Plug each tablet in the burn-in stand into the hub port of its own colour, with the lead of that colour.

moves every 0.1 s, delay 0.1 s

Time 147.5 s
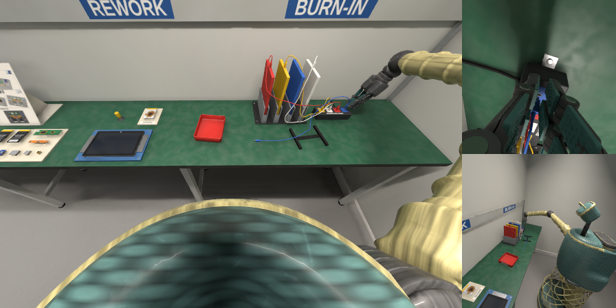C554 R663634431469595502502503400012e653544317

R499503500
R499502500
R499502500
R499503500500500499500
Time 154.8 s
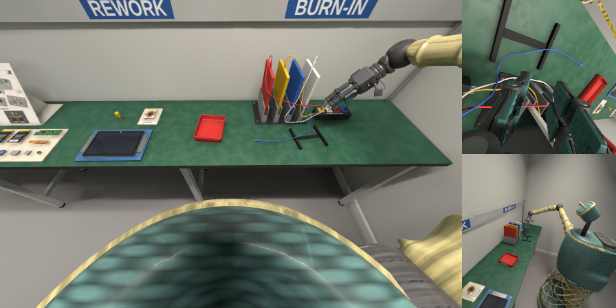C554 R606606396438579497422439486032e657511289

R448509480479522510500
R448509482478522509500
R448510482477521509500
R447512483477520510500e494500512
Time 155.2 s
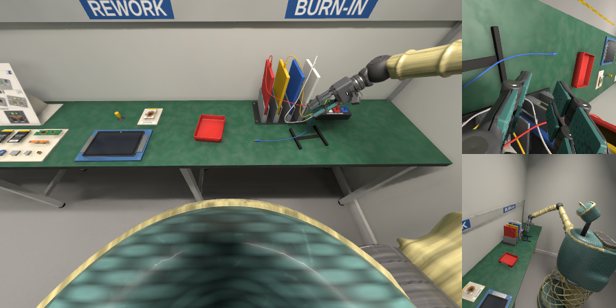C554 R584610387427568495434432533032e653507291

R448514485476520510500e494504515
R450516487474519510500
R451518488473518509500
R452521490473517509500
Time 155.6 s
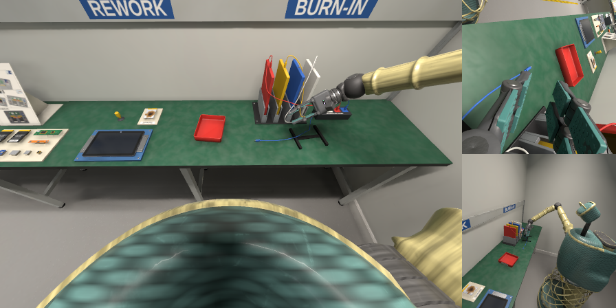C554 R562617381417556494458446573032e648508300

R453524492473516509500
R456529494472515509500
R460532495472514509500
R468534497474512508500
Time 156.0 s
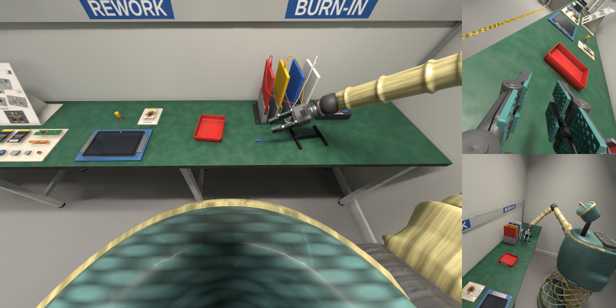C554 R543629378410542492482479596032e643517314

R478533500479509507500
R486527501487505504500
R491520500494503502500
R495510499
